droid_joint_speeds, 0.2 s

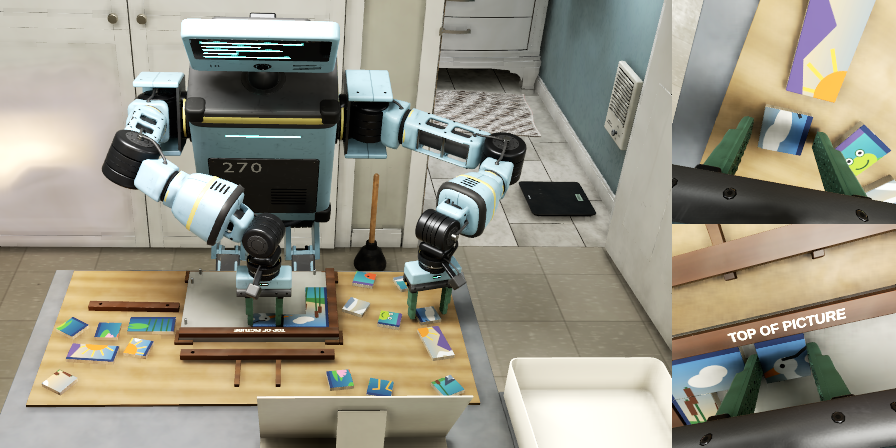R joints 128 6 -114 83 -74 69 71, 509 9 36, 0 0 -100, 0 -100 0, 47. L joints 108 66 -90 107 85 -85 -125, 470 361 28, -1 0 -100, 23 -97 0, 63. Torso joints 417. Base. Camera 1920 44 1173, -84 6 -54, 5 100 4

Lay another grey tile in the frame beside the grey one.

[0.00, -0.01, -0.03, 0.00, -0.04, -0.04, 0.07, 0.44, -0.05, -0.02, -0.02, -0.03, -0.03, 0.05, -0.01, 0.61, 0.000, 0.000, 0.000, 0.00]
